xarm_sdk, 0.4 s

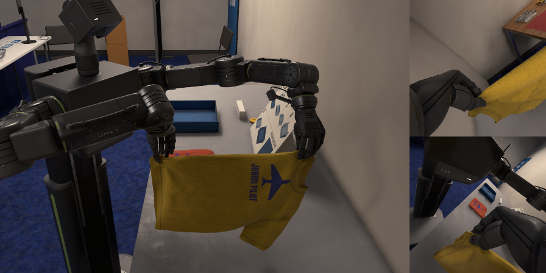R 386 -74 347, 0 1 -100, -60 80 0, 0, tips 12 30 105, 18 43 106, 3 43 105, -10 39 102, -23 40 92. L 680 147 348, 0 0 -100, -68 73 0, 0, tips 13 -32 106, 18 -46 106, 5 -44 106, -11 -39 103, -23 -40 92. Base. Camera 933 -640 808, -51 72 -46, 82 58 1
right.set_servo_cartesian([386.1, -74.3, 347.3, 179.8, 0.2, -143.0])
right.set_gripper_position(0)
right.move_thumb(12.5, 30.5, 104.8)
right.move_index(17.9, 42.6, 105.7)
right.move_middle(3.3, 42.8, 105.5)
right.move_ring(-10.4, 38.5, 102.1)
right.move_little(-23.0, 40.3, 92.1)
left.set_servo_cartesian([680.2, 147.2, 347.9, -180.0, -0.1, -137.1])
left.set_gripper_position(4)
left.move_thumb(13.1, -31.7, 105.8)
left.move_index(17.9, -45.6, 106.4)
left.move_middle(4.8, -43.7, 106.1)
left.move_ring(-10.6, -39.4, 102.9)
left.move_little(-23.2, -39.7, 91.8)
base.move(0.0, 0.0, 0.0)

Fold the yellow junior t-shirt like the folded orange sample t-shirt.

right.set_servo_cartesian([367.1, -50.7, 327.9, 180.1, 0.5, -143.0])
right.move_thumb(18.3, 70.2, 80.3)
right.move_index(15.0, 18.7, 92.4)
right.move_middle(4.1, 31.0, 98.5)
right.move_ring(-10.3, 38.9, 102.0)
right.move_little(-23.1, 40.2, 92.1)
left.set_servo_cartesian([662.7, 171.2, 328.6, -180.0, -0.1, -137.1])
left.set_gripper_position(0)
left.move_thumb(18.5, -74.5, 79.0)
left.move_index(15.4, -20.9, 93.8)
left.move_middle(4.1, -30.9, 98.5)
left.move_ring(-10.4, -38.9, 102.1)
left.move_little(-23.2, -39.9, 91.8)
base.move(0.1, 0.1, 0.0)
